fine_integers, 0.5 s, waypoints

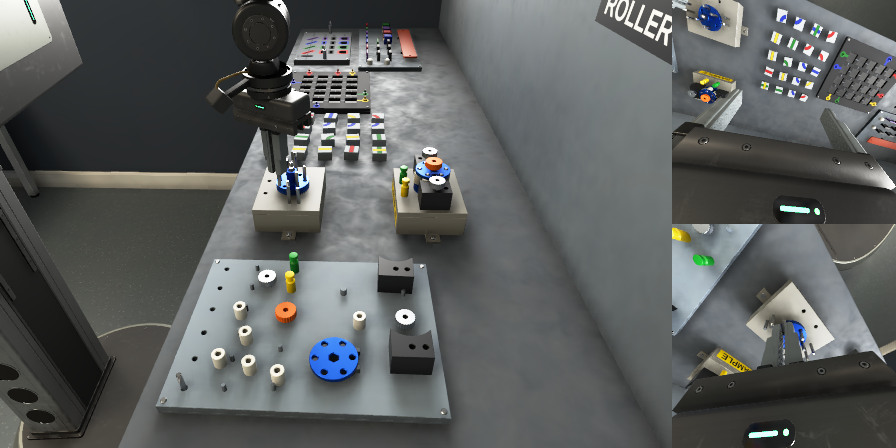R 494 -41 99, -1 0 -100, -84 54 0, 4. L 590 230 332, 0 0 -100, 0 100 0, 110. Base. Camera 573 -646 449, 2 79 -62, 100 -3 -2
49442,-4058,9912,15096,-27491,-32,447,59017,22952,33180,2,-31412,0,11000,0,0,0

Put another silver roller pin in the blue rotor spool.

50046,-2231,9031,14438,-27909,7,0,59018,22940,33175,2,-31411,3,11000,7,0,-1
